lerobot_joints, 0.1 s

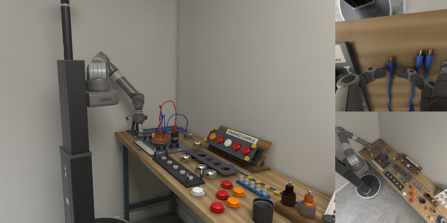R joints -69 74 -46 119 -69 -51 74, 434 174 7, 0 0 -100, 31 95 0, 21, tips 0 -23 158, 30 124 157, 0 21 160, -30 124 157. Torso joints 978. Base. Camera -526 -1517 558, 58 80 -18, 81 -59 1
{"j1.pos": -69.0, "j2.pos": 74.1, "j3.pos": -45.5, "j4.pos": 119.5, "j5.pos": -68.7, "j6.pos": -51.1, "j7.pos": 74.4, "grip.pos": 14, "thumb_x.pos": 0.0, "thumb_y.pos": -23.4, "thumb_z.pos": 158.1, "index_x.pos": 30.3, "index_y.pos": 124.5, "index_z.pos": 157.2, "middle_x.pos": 0.0, "middle_y.pos": 21.1, "middle_z.pos": 160.3, "ring_x.pos": -30.3, "ring_y.pos": 124.3, "ring_z.pos": 156.8, "t1.pos": 978.2, "forward.pos": 0.0, "left.pos": 0.0, "turn_left.pos": 0.0}

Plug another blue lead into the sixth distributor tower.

{"j1.pos": -68.3, "j2.pos": 75.4, "j3.pos": -44.5, "j4.pos": 118.5, "j5.pos": -67.4, "j6.pos": -50.5, "j7.pos": 73.4, "grip.pos": 14, "thumb_x.pos": 0.0, "thumb_y.pos": -23.9, "thumb_z.pos": 157.7, "index_x.pos": 30.3, "index_y.pos": 124.6, "index_z.pos": 157.1, "middle_x.pos": 0.0, "middle_y.pos": 20.4, "middle_z.pos": 159.9, "ring_x.pos": -30.3, "ring_y.pos": 124.2, "ring_z.pos": 156.5, "t1.pos": 978.1, "forward.pos": 0.0, "left.pos": 0.0, "turn_left.pos": 0.0}
